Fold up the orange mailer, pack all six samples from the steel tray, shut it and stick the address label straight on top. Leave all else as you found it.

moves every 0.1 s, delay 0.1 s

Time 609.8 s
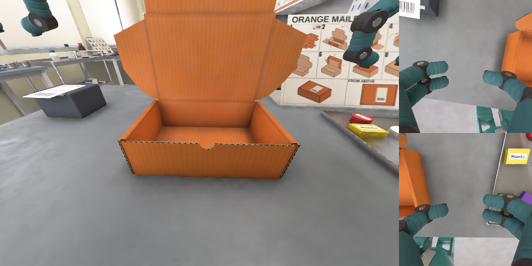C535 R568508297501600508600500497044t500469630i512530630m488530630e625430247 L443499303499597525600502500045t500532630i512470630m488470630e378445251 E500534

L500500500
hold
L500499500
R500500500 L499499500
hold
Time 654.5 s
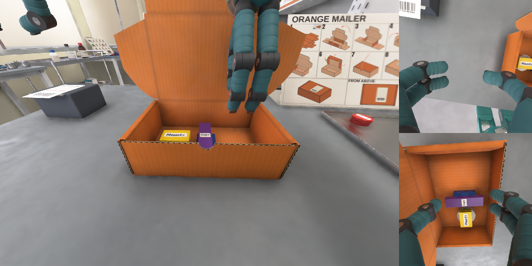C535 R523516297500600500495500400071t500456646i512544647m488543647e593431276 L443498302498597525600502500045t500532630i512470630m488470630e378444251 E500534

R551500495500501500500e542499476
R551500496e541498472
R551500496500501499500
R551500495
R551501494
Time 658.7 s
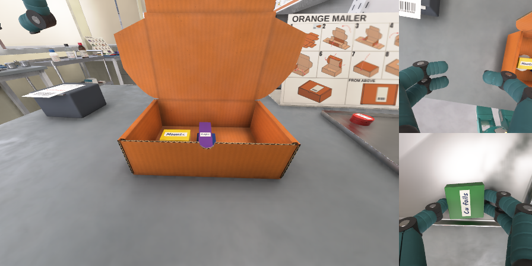C535 R598542280501600499491499400047t500468645i512532646m488533646e637443231 L443498303498597525600502500045t500532630i512470630m488470630e378444251 E500534

hold
R500500500i500489498
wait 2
R500478500
R500456500
R497448500
R493452502
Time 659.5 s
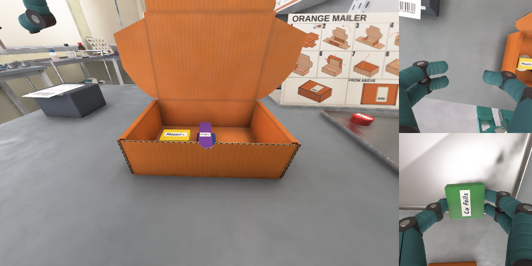C535 R598527280501600500491500400047t500468645i512532646m488533646e638440224 L443498303498597525600502500045t500532630i512470630m488470630e378444251 E500534

R480464510499499500500
R465478518e488488532
R456490523500499500500e481487545
R454497524e477489548
R452501520500499500500e474493547
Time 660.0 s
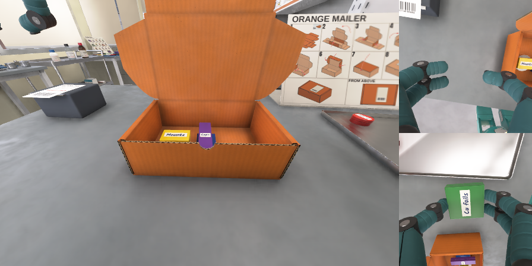C535 R580516290501600499492499400047t500468645i512532646m488533646e631435240 L443498303498597525600502500045t500532630i512470630m488470630e378444251 E500534

R451500517e472493543
R450500513500499501500e469494540
R449501509e467495537
R448501507e465497535
R448499507501499501500e462497532
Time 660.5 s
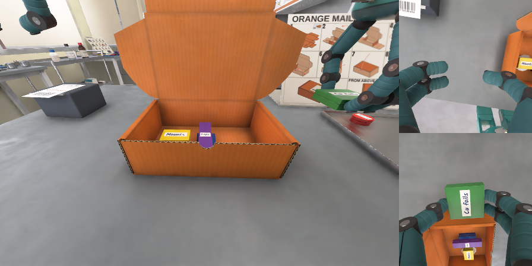C535 R555516296501600499494499400047t500468645i512532646m488533646e617432259 L443498302498597525600502500045t500532630i512470630m488470630e378444251 E500534

R449501506e462498529
R449500506500499501500e459499527
R448500507
R452500506500499500500
R471499503
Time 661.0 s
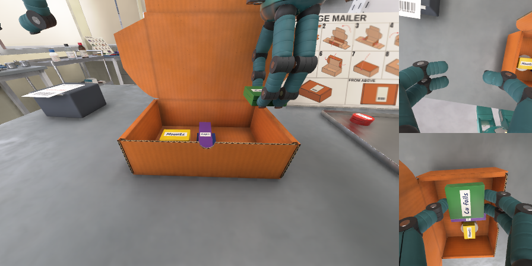C535 R524516300501600499495499400047t500468645i512532646m488533646e590431277 L443498303498597525600502500045t500532630i512470630m488470630e378444251 E500534

R490500501
R500500500
hold
hold
hold
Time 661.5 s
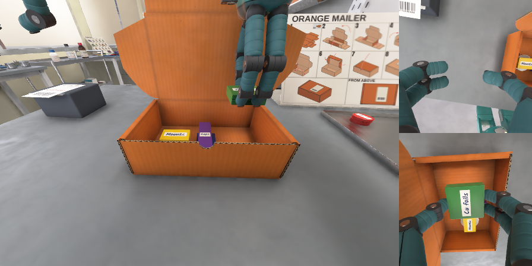C535 R521516300501600499495499400047t500468645i512532646m488533646e588432278 L443498303498597525600502500045t500532630i512470630m488470630e378444251 E500534

R500522499
R500545498
R500554497
R499549497e491524510
R500535498e493516506
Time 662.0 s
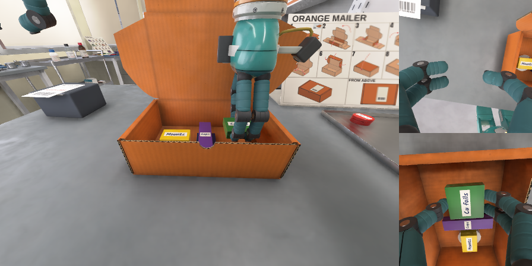C535 R521537299501600499496499400047t500468645i512532646m488532646e584442283 L443498303498597525600502500045t500532630i512470630m488470630e378444251 E500534

R500519499t500510498i500491499m500492499
R500508500t500503500i500497500m500497500
R501503500t500499500i500501500m500501500
Rt500498500i500502500m500502500
Rt500497500i500503500m500503500
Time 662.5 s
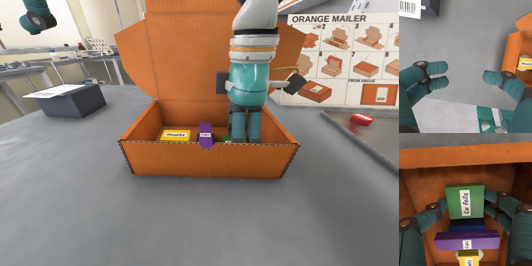C535 R521543299501600499496499400051t500466646i512534647m488534647e584445284 L443498302498597525600502500045t500532630i512470630m488470630e378444251 E500534

Rt500496500i500504500m500504500
R500500500t500493500i500506500m500505500
Rt500495500
hold
hold
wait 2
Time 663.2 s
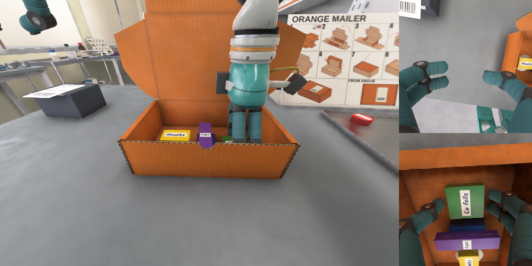C535 R521543299501600499496499400063t500460646i512540647m488539647e584445284 L443498302498597525600502500045t500532630i512470630m488470630e378444251 E500534

R500479500
R500457500
R501448500
R505453498i500499500
R519463498500498500500
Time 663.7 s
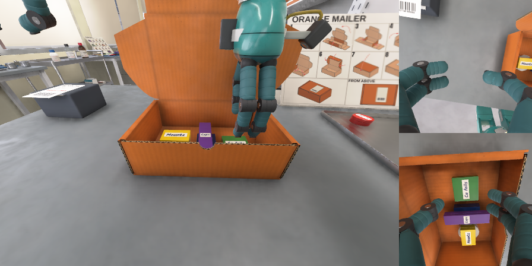C535 R522523299501600499496499400063t500459646i512540647m488539647e588435279 L443498302498597525600502500045t500532630i512470630m488470630e378444251 E500534

R534475496500495500500
R544488494500490500500e539493477
R548496494500485500500e539498475
R550500494499483499500e540502473
R550500494499484499500
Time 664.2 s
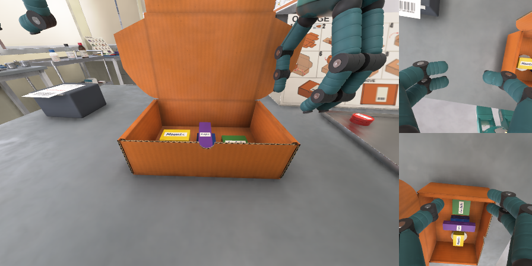C535 R546516296500600499517499401063t500459646i512539647m488539647e609431266 L443498303498597525600502500045t500532630i512470630m488470630e378444251 E500534

R549501494500484499500
R549499495500484499500
R549500501499483499500
R548500509499483500500
R544500519500484500500e512503483
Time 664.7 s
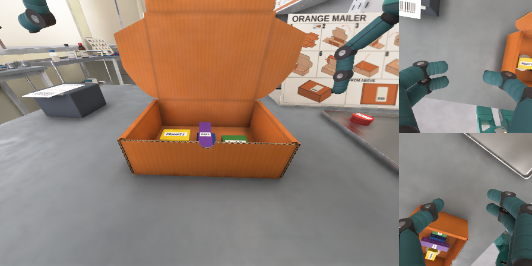C535 R570516295500600499544499410063t500459646i512539647m488539647e624434251 L443498303498597525600502500045t500532630i512470630m488470630e378444251 E500534

R540500528500484499500
R537499532500483499500
R537500532500483499500
R537500533500483499500
R537501533500483500500
